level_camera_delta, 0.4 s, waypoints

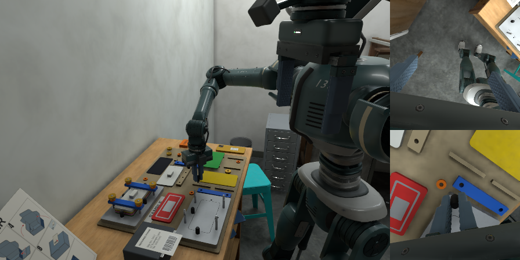R -6 566 872, 0 100 0, 89 0 45, 12. L 155 123 360, 0 100 0, -18 0 98, 110. Base. Camera 649, -1 39 92, 100 3 0

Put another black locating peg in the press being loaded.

R555500364500500500488 L500501500 B500500500
